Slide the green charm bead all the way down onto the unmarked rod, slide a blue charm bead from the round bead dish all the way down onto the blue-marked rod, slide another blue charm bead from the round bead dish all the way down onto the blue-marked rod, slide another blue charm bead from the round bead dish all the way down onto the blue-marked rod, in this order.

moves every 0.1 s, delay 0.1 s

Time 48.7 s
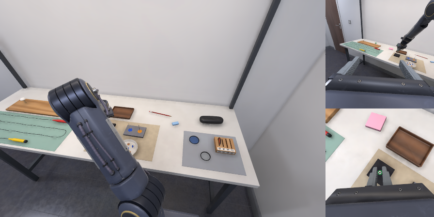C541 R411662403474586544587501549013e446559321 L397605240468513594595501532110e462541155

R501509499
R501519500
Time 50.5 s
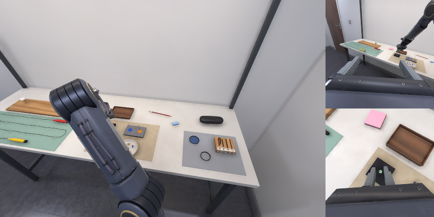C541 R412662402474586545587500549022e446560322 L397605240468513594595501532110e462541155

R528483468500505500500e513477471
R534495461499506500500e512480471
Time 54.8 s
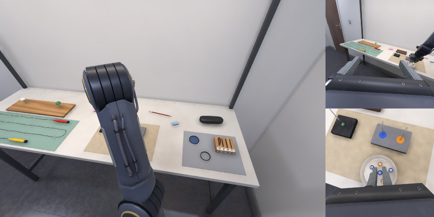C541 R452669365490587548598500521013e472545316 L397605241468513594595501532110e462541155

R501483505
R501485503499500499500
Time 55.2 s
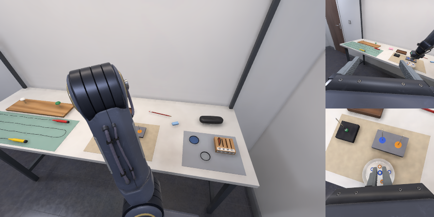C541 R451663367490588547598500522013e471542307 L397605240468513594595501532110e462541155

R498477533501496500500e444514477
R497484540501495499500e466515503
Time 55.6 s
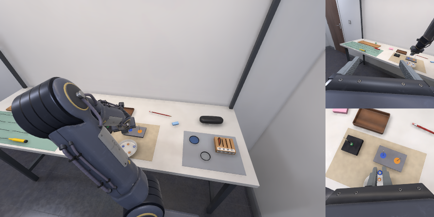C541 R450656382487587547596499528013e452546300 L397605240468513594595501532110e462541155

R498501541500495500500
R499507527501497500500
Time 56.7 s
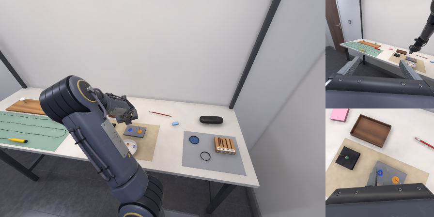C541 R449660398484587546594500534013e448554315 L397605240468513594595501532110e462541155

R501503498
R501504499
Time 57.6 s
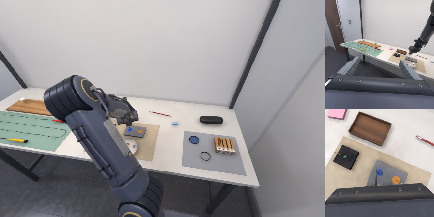C541 R449662397484587546594500534013e449554317 L397605240468513594595501532110e462541155

R501519499
R501524500
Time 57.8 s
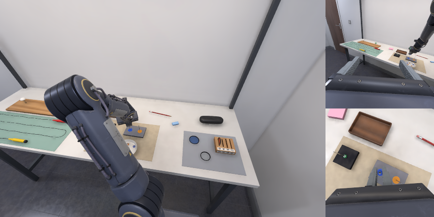C541 R449664397484587546594500534013e449555318 L397605240468513594595501532110e462541155

R501524500
R501519499
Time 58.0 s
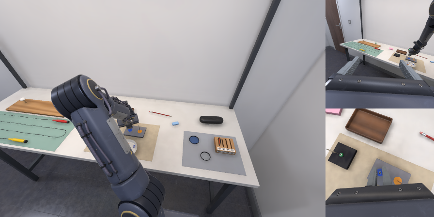C541 R449669397484587546594500534013e449557322 L397605240468513594595501532110e462541155

R501513499500500500510
R501506499500500500509
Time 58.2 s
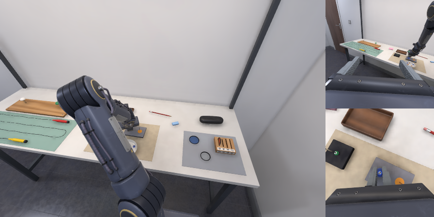C541 R450674397484587546594500533013e449559325 L397605240468513594595501532110e462541155

R501501499
hold
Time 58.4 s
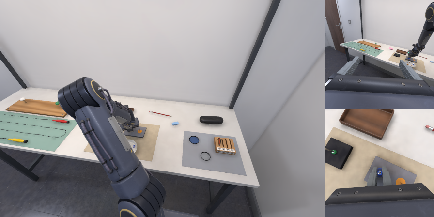C541 R450676397484587546594499533017e448561326 L397605240468513594595501532110e462541155

hold
hold
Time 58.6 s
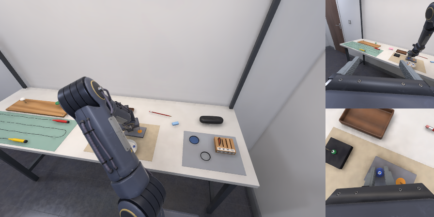C541 R450676397484587546594500533022e448561326 L397605240468513594595501532110e462541155

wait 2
R501485499e505491492
R501469499e509482482
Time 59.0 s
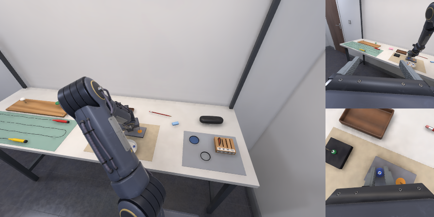C541 R450675397484587546594499534022e448561326 L397605240468513594595501532110e462541155

R500458497e507479473
R499455493500498500500e505480467
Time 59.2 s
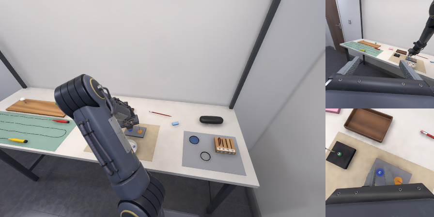C541 R450667397484587546594500534022e450557322 L397605240468513594595501532110e462541155

R497468482500491500500
R495483471499484500500
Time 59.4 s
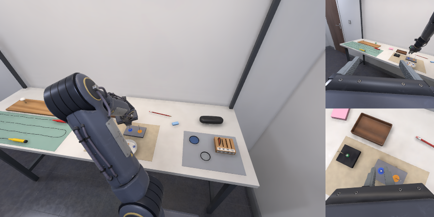C541 R449658395483587546593499536022e451552315 L397605240468513594595501532110e462541155

R494495461499479500500
R492502456500476500500
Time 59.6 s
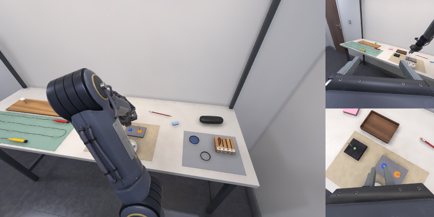C541 R448655388477588542587500549022e458547311 L397605240468513594595501532110e462541155

R492508459500474501500
R494512467499476501500
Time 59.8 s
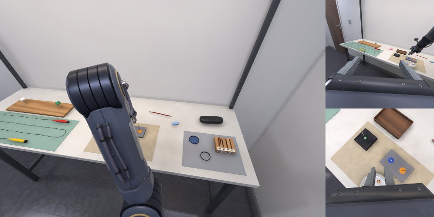C541 R445656378469587537577500564022e469543310 L397605241468513594595501532110e462541155

R495521473499482500500
R495529478500490500500
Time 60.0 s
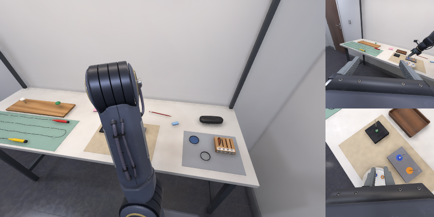C541 R444660372463587531565500576022e476543312 L397605240468513594595501532110e462541155

R498531485500494501500
R500525493501496501500
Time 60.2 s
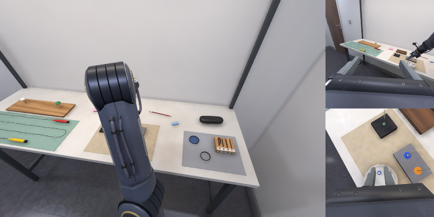C541 R443667367461587529560501580022e474544316 L397605240468513594595501532110e462541155

R500512499
R501503499
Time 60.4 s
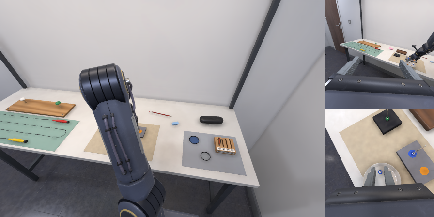C541 R443672367460587528558500581022e469548320 L397605240468513594595501532110e462541155

hold
hold
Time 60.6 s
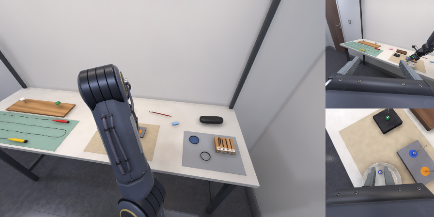C541 R443672367460587529558500582022e467548320 L397605240468513594595501532110e462541155

R501505500500505499500e489503501
R501510500499509499500e481507502
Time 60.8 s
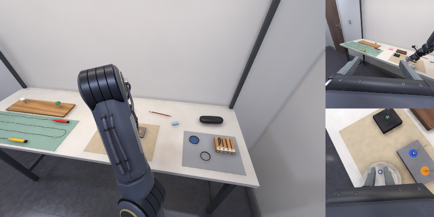C541 R443672367460587529559500581022e467548320 L397605240468513594595501532110e462541155

R500512500e480510504
R500511500500502500500e483510506
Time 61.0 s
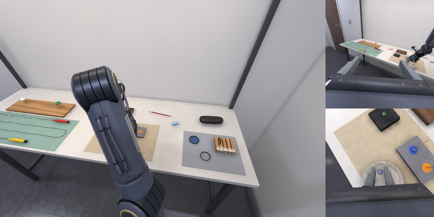C541 R443675367463588531564500577022e463550321 L397605240468513594595501532110e462541155

R501507500e490507505
hold
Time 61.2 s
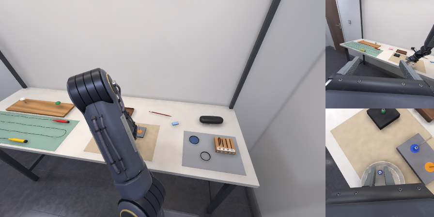C541 R443677367463588531565500576022e459552322 L397605240468513594595501532110e462541155

hold
R500498499500500500486
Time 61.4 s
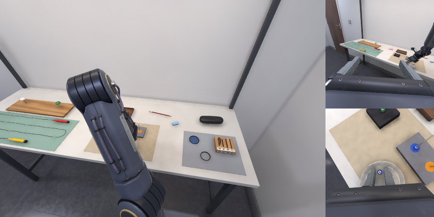C541 R443678367463588531565500576022e459553323 L397605240468513594595501532110e462541155

hold
hold
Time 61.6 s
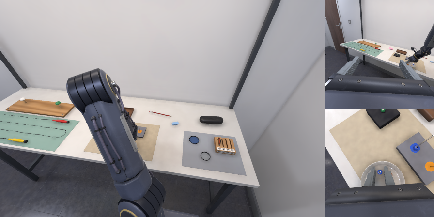C541 R443677367463588531565500576022e459552323 L397605240468513594595501532110e462541155

hold
hold
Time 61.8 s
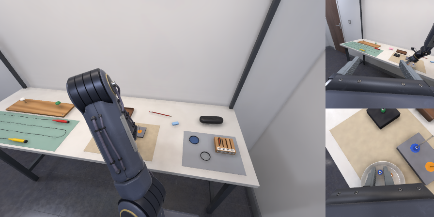C541 R443677367463588531565500576014e459552322 L397605240468513594595501532110e462541155

hold
hold
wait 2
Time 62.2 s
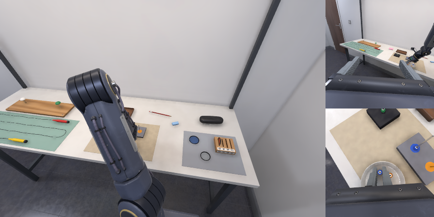C541 R443677367463588531565500576013e459552322 L397605240468513594595501532110e462541155

hold
hold
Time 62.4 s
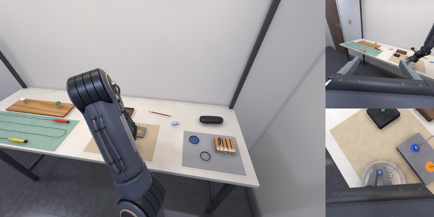C541 R443677367463588531565500576013e459552322 L397605240468513594595501532110e462541155

R501485500500501500500
R501471500500502500500
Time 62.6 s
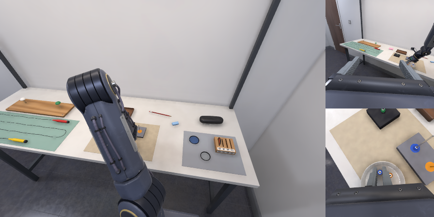C541 R443677367463588531565500576013e459552322 L397605240468513594595501532110e462541155

R502468503500503500500
R503470509500503500500e533485483
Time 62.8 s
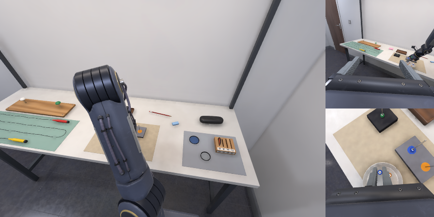C541 R443671367464588531566500575013e468547319 L397605240468513594595501532110e462541155

R503471512500503500500e521489482
R504473518500509500500
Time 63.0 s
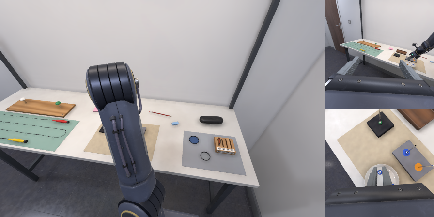C541 R443665369464588532567500574013e475544315 L397605240468513594595501532110e462541155

R507478528500517500500
R508485538500522500500e468503494
